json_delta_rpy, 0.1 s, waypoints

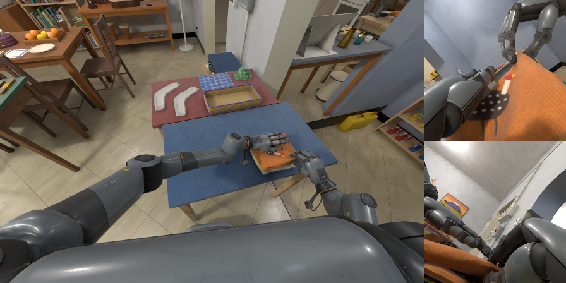R 383 -398 95, 80 17 -57, 57 9 82, 3, tips 17 37 124, 24 57 125, 6 56 125, -13 51 121. L 463 -315 45, 9 -49 -87, -15 85 -50, 28, tips 58 -103 74, 33 -143 96, 6 -153 102, -22 -145 97. Camera 122 -8 649, 57 -6 -82, -10 -99 0

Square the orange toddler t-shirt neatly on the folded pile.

{"right": {"position": {"x": 2.2, "y": 1.8, "z": 4.0}, "rotation": {"roll": -0.6, "pitch": 0.4, "yaw": -0.1}, "grip": 0.07, "thumb": {"thumb_x": 0.0, "thumb_y": -3.5, "thumb_z": -0.1}, "index": {"index_x": 0.5, "index_y": 3.5, "index_z": 0.0}, "middle": {"middle_x": 0.0, "middle_y": 3.5, "middle_z": 0.0}, "ring": {"ring_x": -0.5, "ring_y": 7.6, "ring_z": 0.0}}, "left": {"position": {"x": 0.3, "y": 0.6, "z": 0.8}, "rotation": {"roll": 0.5, "pitch": 0.3, "yaw": 0.1}, "thumb": {"thumb_x": 1.3, "thumb_y": -0.2, "thumb_z": 0.1}, "index": {"index_x": -0.5, "index_y": 0.0, "index_z": 0.0}, "middle": {"middle_x": 0.0, "middle_y": 0.3, "middle_z": 0.5}, "ring": {"ring_x": -0.1, "ring_y": 0.9, "ring_z": 0.6}}}
